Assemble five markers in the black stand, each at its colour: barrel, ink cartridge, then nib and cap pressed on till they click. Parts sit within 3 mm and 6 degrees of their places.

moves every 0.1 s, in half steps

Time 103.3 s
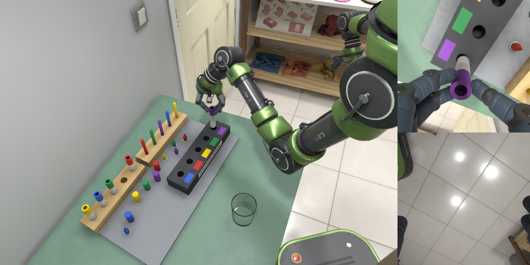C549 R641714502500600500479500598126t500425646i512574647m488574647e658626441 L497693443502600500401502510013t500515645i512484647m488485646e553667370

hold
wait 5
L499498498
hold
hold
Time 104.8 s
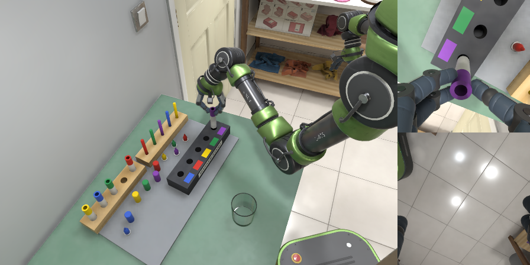C549 R641714502500600500479500598126t500425646i512574647m488574647e658626441 L497695443502600499401502510013t500515645i512484647m488485646e553667370

L502512499
L501514497
L501514497
L501514497
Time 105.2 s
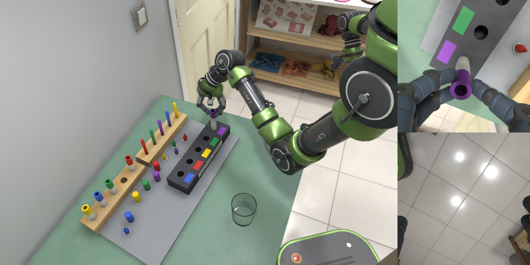C549 R641714502500600500479500598126t500425646i512574647m488574647e658626441 L497697443502600499401502510013t500515645i512484647m488485646e554667370

L501512497
L502512499
L502514499
L502514499
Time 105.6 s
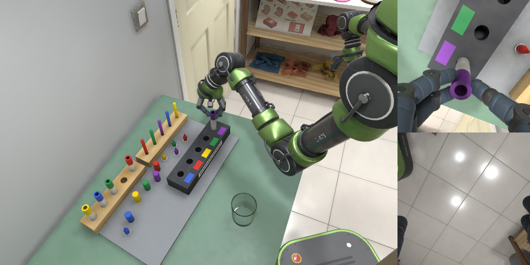C549 R641714502500600500479500598126t500425646i512574647m488574647e658626441 L497699443502600499401502510013t500515645i512484647m488485646e554667369

L501514497
L501512497
L501512497
L502512499
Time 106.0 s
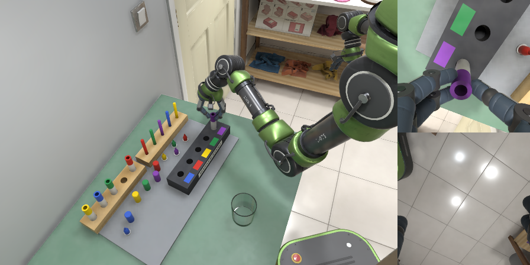C549 R641714502500600500479500598126t500425646i512574647m488574647e658626441 L497702443502600499401502510013t500515645i512484647m488485646e554668369

L502514499
L502514499t500493497i500508497m500506498
L501514497t500497499i500503499m500502499
L501512497t500501500i500499500m500499500
